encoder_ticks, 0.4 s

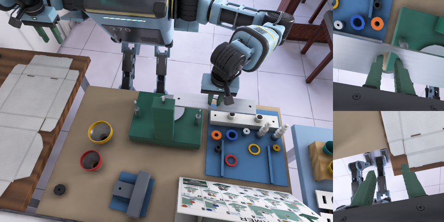R joints 143 58 -71 133 125 -108 83, 322 -237 324, -1 0 -100, 0 -100 0, 43. L joints 134 70 -85 111 99 -103 42, 457 379 234, 1 1 -100, 0 -100 -1, 19. Torso joints 328. Base. Camera 887 277 871, -50 -8 -86, -14 99 -1
3677,2706,1243,3558,3472,820,2988,43,3569,2850,1076,3316,3169,882,2527,19,328,0,0,2048

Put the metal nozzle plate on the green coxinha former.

3678,2707,1243,3558,3473,820,2988,43,3554,2721,1090,3388,3197,909,2729,22,327,0,0,2048
